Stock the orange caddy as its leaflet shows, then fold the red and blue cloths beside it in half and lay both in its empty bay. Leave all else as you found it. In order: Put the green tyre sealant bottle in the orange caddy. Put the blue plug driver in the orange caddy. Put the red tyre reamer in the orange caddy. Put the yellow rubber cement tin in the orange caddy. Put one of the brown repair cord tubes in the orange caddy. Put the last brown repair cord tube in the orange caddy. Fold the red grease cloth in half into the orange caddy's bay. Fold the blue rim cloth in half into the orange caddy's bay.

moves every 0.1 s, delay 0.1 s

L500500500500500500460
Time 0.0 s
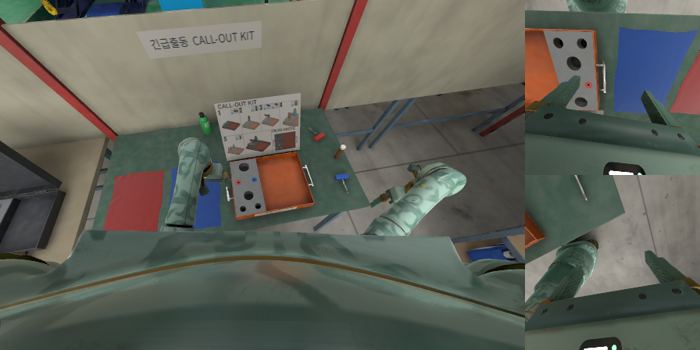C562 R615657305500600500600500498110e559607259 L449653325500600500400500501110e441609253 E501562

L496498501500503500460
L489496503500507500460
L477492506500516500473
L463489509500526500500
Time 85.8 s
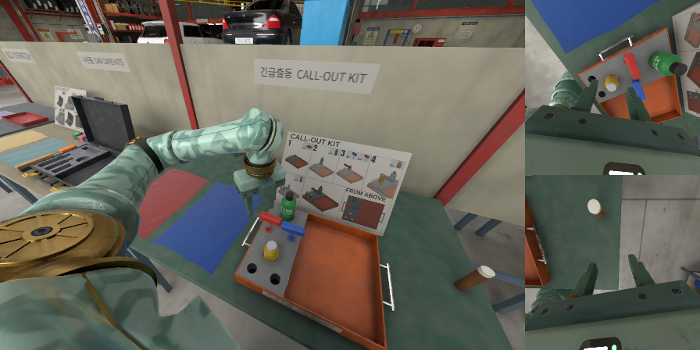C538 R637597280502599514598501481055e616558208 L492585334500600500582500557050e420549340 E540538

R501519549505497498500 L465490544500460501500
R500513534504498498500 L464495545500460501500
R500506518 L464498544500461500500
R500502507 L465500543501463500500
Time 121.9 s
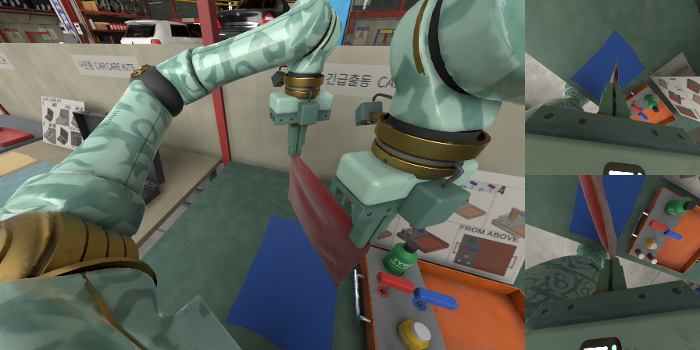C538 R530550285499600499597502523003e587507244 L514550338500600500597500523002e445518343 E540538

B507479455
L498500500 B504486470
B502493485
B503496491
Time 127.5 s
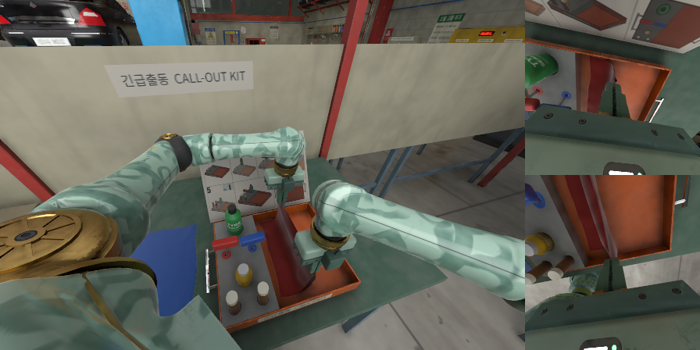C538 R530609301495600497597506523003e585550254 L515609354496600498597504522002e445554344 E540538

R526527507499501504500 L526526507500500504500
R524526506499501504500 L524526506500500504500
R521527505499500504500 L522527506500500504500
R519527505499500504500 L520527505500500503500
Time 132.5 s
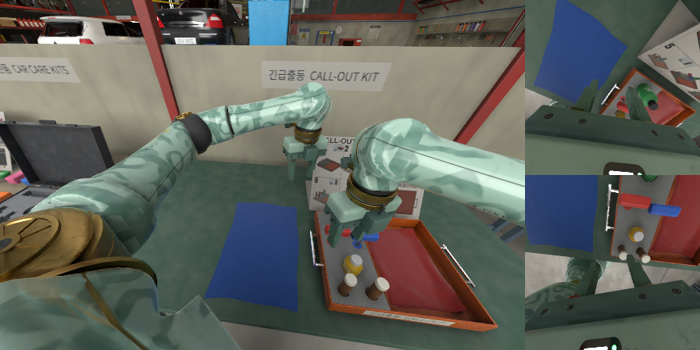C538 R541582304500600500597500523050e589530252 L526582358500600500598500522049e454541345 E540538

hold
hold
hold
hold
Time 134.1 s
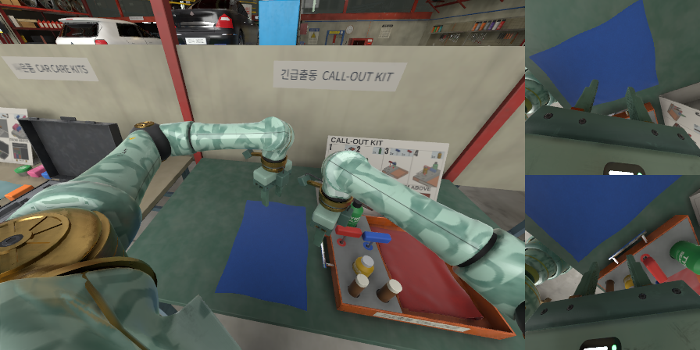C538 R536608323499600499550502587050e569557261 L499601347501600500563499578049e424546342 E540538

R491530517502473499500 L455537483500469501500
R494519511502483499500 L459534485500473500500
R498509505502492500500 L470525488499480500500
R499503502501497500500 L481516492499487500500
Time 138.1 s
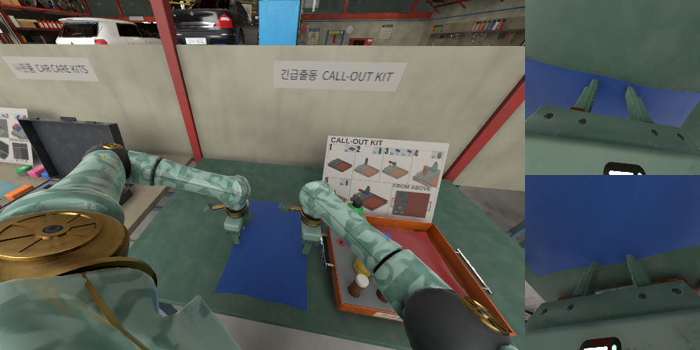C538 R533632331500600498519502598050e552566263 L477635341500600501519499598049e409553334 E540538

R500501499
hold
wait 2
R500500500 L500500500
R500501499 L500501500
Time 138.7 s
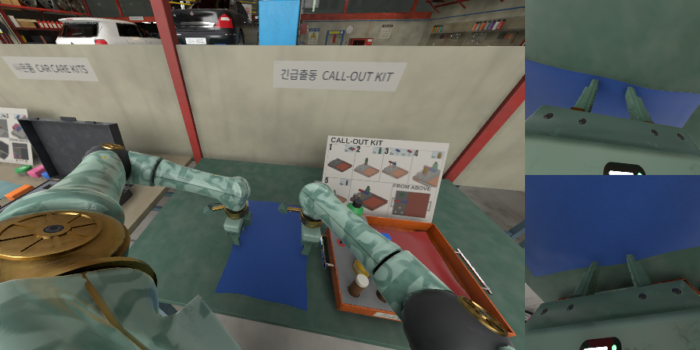C538 R533633331500600498519502598050e552566263 L477635341500600501519499598049e409554334 E540538

R500502499 L500503500
R500503499 L500503499
R501502500 L500502499
hold
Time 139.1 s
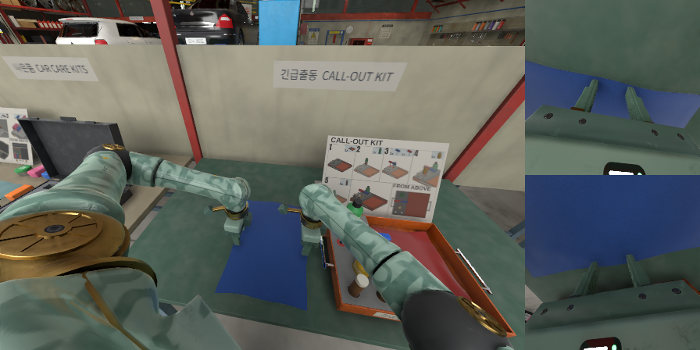C538 R533634331500600498519502598050e552566263 L477636341500600501519499598049e410554334 E540538

hold
hold
R500500499
R500502499 L500502499
R500503499
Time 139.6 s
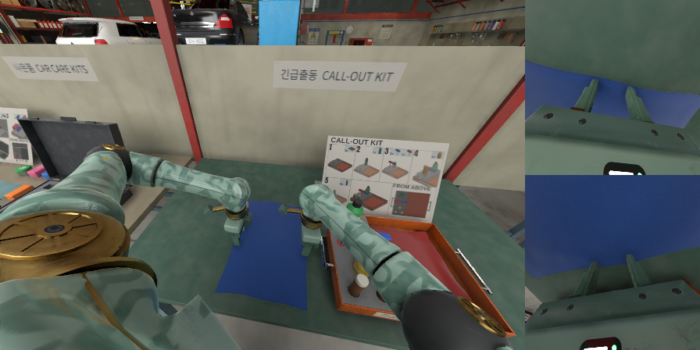C538 R533634331500600498519502598050e552567263 L477637341500600501519499598049e410554334 E540538

R500503499
hold
hold
hold
Re504493502
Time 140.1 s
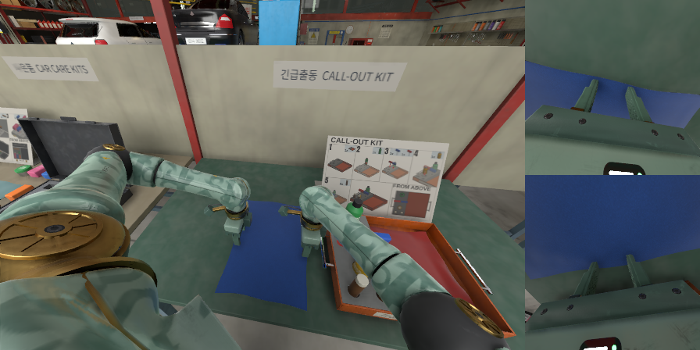C538 R533635330500600498519502598050e552567263 L477637341500600501519499598049e410554334 E540538

R501500500500500500496 L500503499500500500496
R501500500
R500500500500500501496 L500503500500500500496
hold
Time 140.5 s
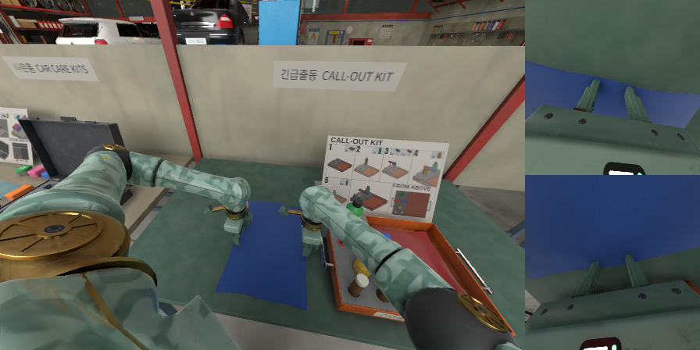C538 R533635330500600499519501598042e552565263 L477636341500600500519500598043e410554334 E540538

R500500500500500500496 L500503500500500500496
hold
R500500500500500500496 L500503500500500500496
hold
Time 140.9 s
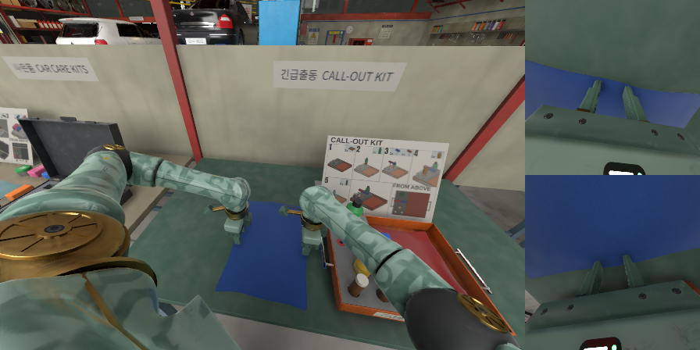C538 R533635330500600499519501598034e553565263 L477636341500600500519500598036e410554334 E540538

R500500500500500500496 L500503500500500500496
hold
R500499500500500500496 L500503500500500500496
hold
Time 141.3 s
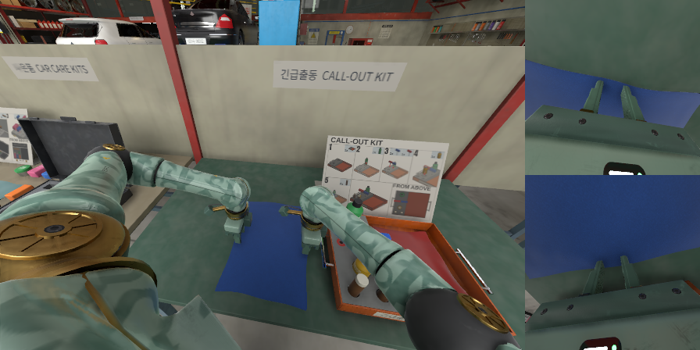C538 R533635330500600499519501598026e553565263 L477636341500600500520500598030e410554334 E540538

R500500500500500500496 L500503500500500500496
hold
R499500500500500500496 L499503500500500500496
hold
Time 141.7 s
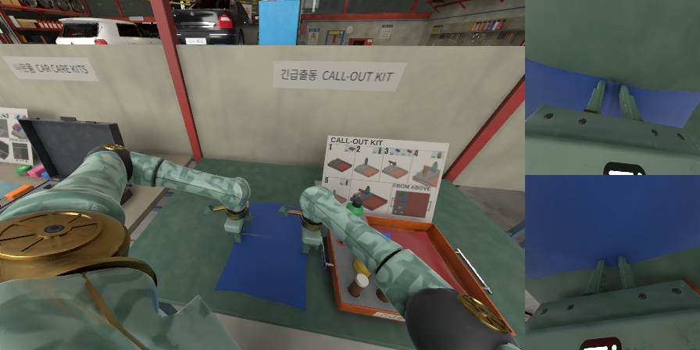C538 R533635330500600499519501598018e553565263 L477636341500600500520500598023e410554334 E540538

R500499500500500500496 L499503500500499500496
hold
R500500501500500500496 L500503500500500500496
hold
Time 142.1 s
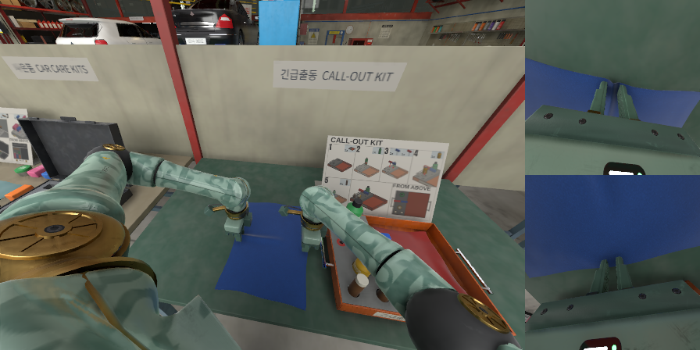C538 R533635330500600499519501598010e552565263 L477636341500600500519500598017e410554334 E540538

R500500500500500500497 L499503500500500500496
hold
R500500500500500500497 L499503500500500500496
R500500500
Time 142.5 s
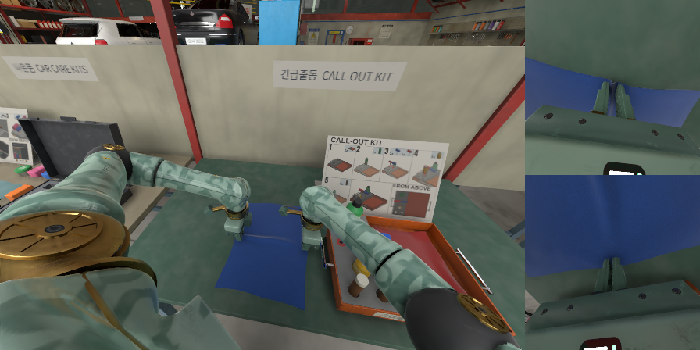C538 R533635330499600499519501598000e552565263 L477636341500600500519500598010e410554334 E540538

L499503500500500500497
hold
L499503499500500501497
hold
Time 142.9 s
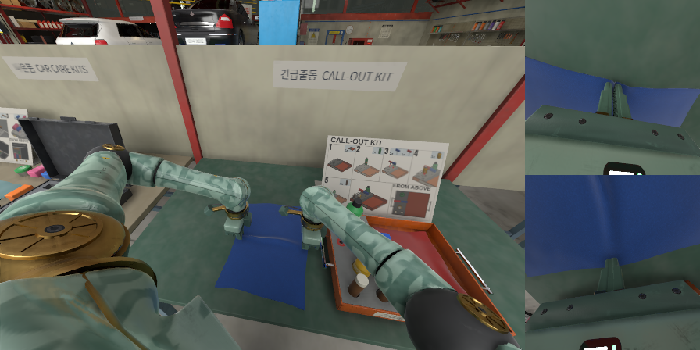C538 R533635330499600499519501598000e553565263 L477636341500600500519500598002e410554334 E540538

hold
hold
R500496500
R500492500500500500540 L499503500500500500506
R500491500500500500540
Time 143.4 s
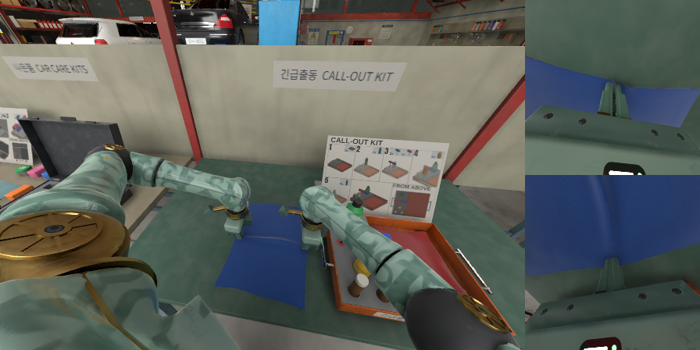C538 R533634330500600499519501598000e553565263 L477636341500600500519500598002e410554334 E540538

R499492500500500500540
R499494500500500500519
hold
hold
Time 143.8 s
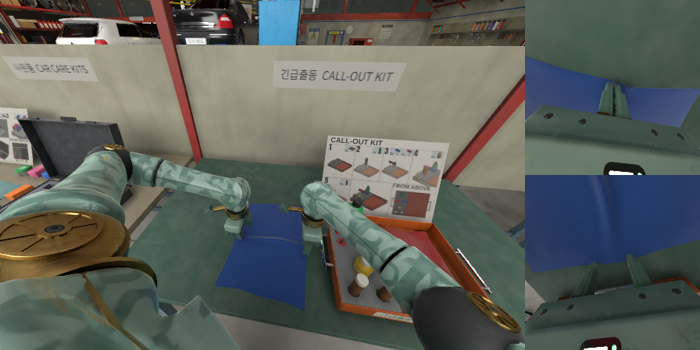C538 R533631331499600499519501598050e555564263 L477636341500600500520500598002e410554334 E540538

R501501500
R500502500
R500503500
R500504500
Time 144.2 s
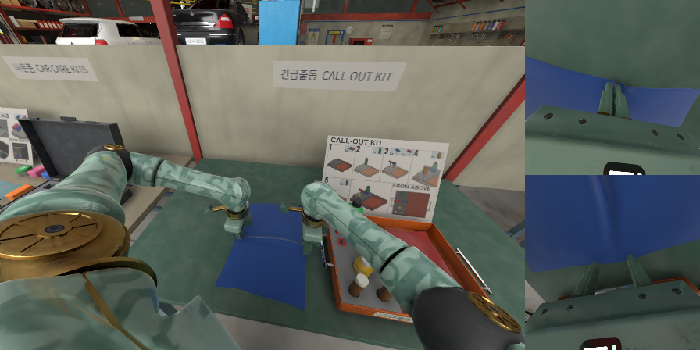C538 R533632330500600499519501598050e554564263 L477636341500600500520500598002e410554334 E540538

R500505500
hold
hold
hold
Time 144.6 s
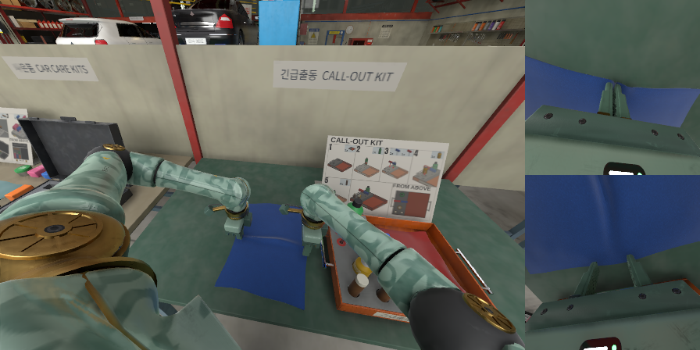C538 R533633330499600499519501598050e554565263 L477636341500600500520500598002e410554334 E540538

R500501500
R500502500
R499503500
R499504500
R500504500
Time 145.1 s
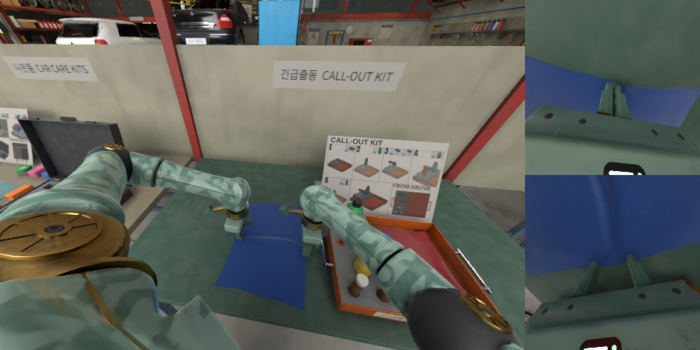C538 R533635330500600499519501598050e553565263 L477636341500600500520500598002e410554334 E540538

R500504500
R500503500
hold
hold
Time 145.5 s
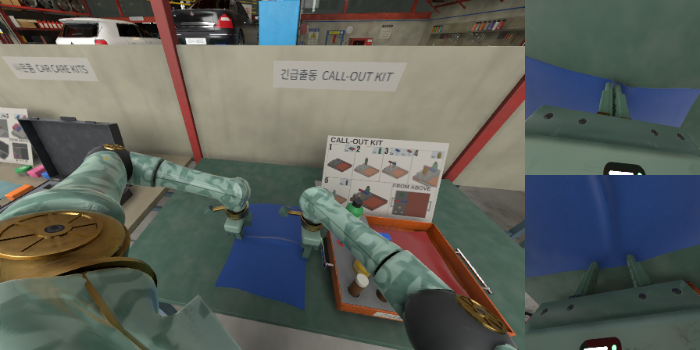C538 R533636330500600499519501598050e552566263 L477636341500600500520500598002e410554334 E540538

hold
R500500500500500500496
hold
R500500500500500500496
hold
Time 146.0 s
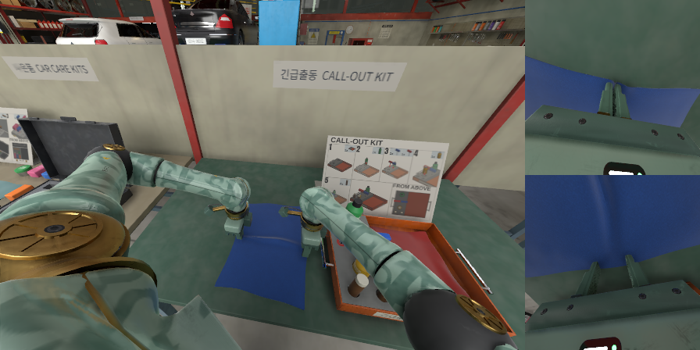C538 R533636330500600499519501598042e552566263 L477636341500600500520500598002e410554334 E540538

R500500500500500500496
hold
R500500500500500500496
hold
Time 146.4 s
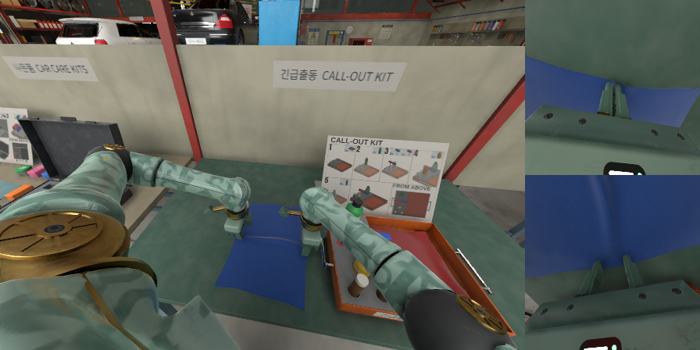C538 R533636330500600499519501598034e552566263 L477636341500600500520500598002e410554334 E540538

R500499500500500500496
hold
R500500500500500500496
hold
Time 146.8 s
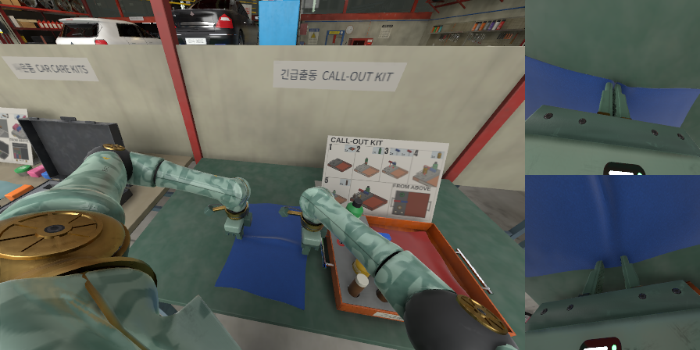C538 R533636330499600499519501598026e552566263 L477636341500600500520500598002e410554334 E540538

R500500500500500500496
hold
R500499500500500500496
hold
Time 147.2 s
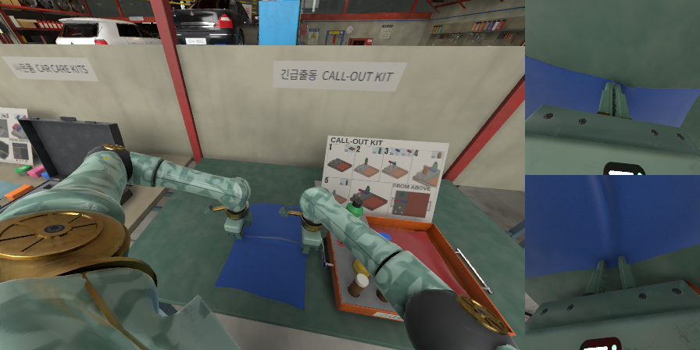C538 R533636330499600499519501598018e553566263 L477636341500600500520500598002e410554334 E540538

R500500500500500500496
hold
R499500500500500500496
hold
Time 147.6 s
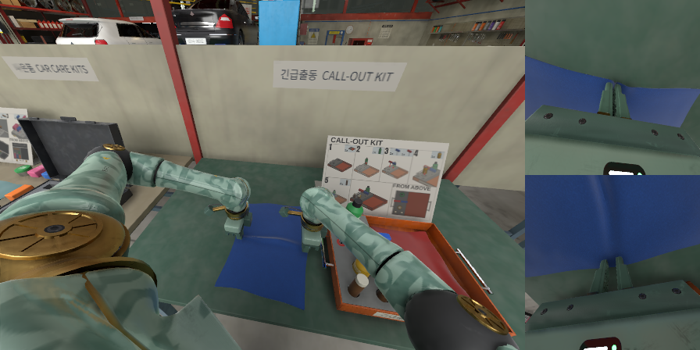C538 R533636330499600499519501598010e553566263 L477636341500600500520500598002e410554334 E540538

R500500500500500500497
R500500500
R500500500500500500497
hold
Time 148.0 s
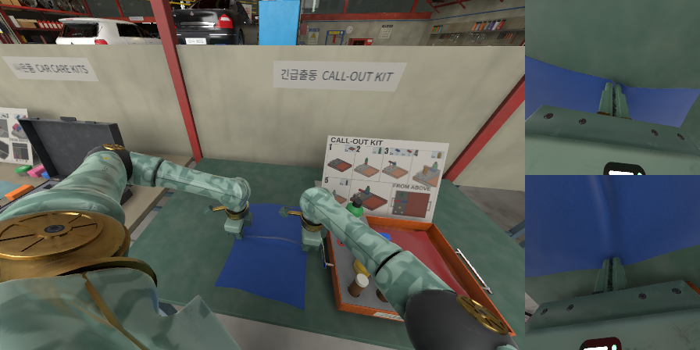C538 R533636330499600499519501598000e553566263 L477636341500600500520500598002e410554334 E540538

hold
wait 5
R499496501
R499492501500500499540
R499490501500500499540e502492502
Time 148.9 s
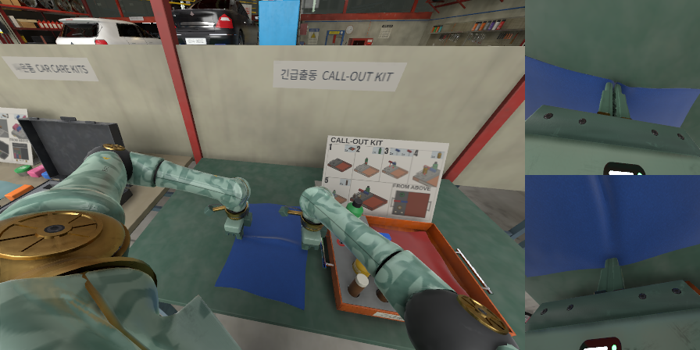C538 R533634331500600499519501598016e553565263 L477636341500600500520500598002e410554334 E540538

R500492500500500500534e504493503
R500495500
R500497500
hold
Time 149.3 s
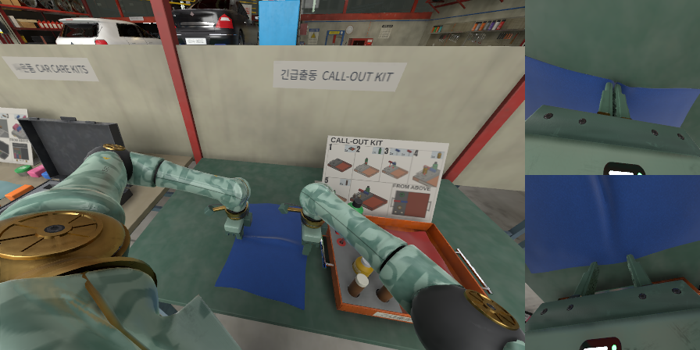C538 R533632331500600499519501598050e554563264 L477636341500600500520500598002e410554334 E540538

R499501500
R500502500
R500503500
R500504500
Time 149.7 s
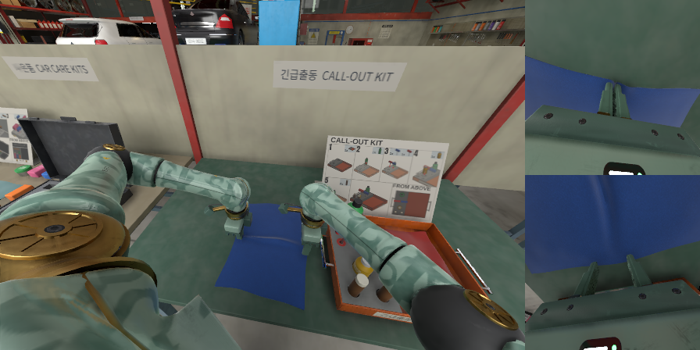C538 R533633331500600499519501598050e554564264 L477636341500600500520500598002e410554334 E540538

R499505500
hold
hold
hold
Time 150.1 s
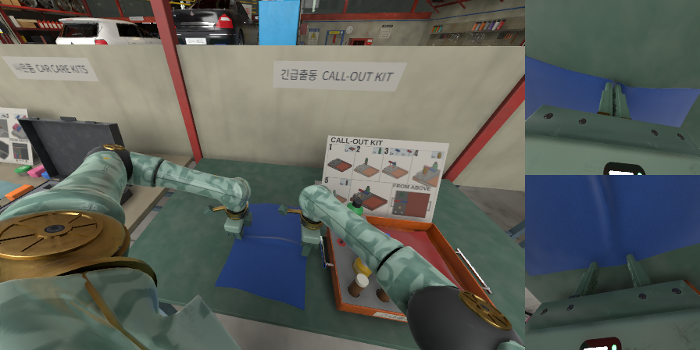C538 R533634331500600499519501598050e553564264 L477636341500600500520500598002e410554334 E540538

hold
hold
R501500500
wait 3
R500501500
R500502499
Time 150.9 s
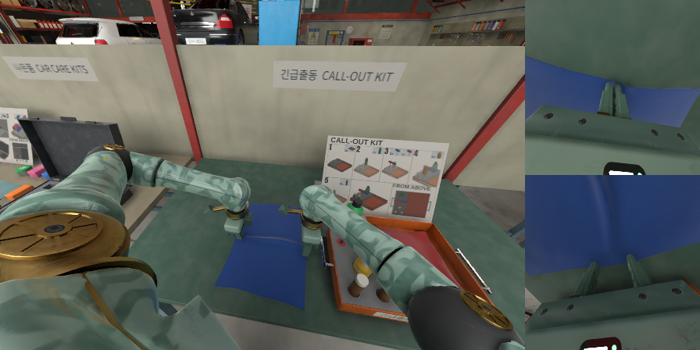C538 R533634331500600499519501598050e553564264 L477636341500600500520500598002e410554334 E540538

R500504499
R501504500
hold
hold
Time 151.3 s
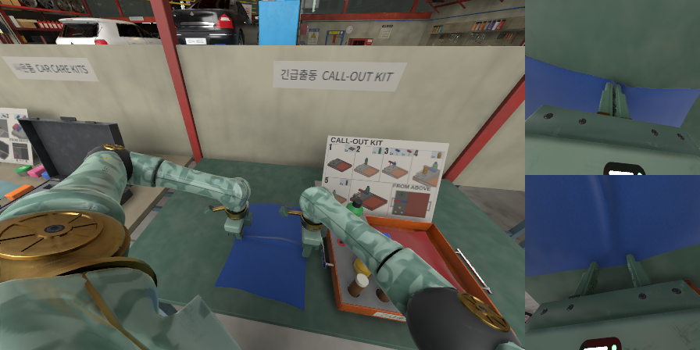C538 R533636331500600499519501598050e553565263 L477636341500600500520500598002e410554334 E540538

hold
R500500500500501500496
hold
R500500500500500500496
hold
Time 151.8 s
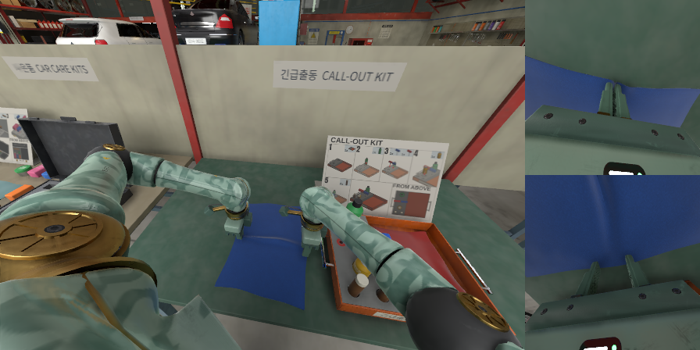C538 R533636331500600499519501598042e553565263 L477636341500600500520500598002e410554334 E540538

R500500500500500500496
hold
R500500500500500500496
hold
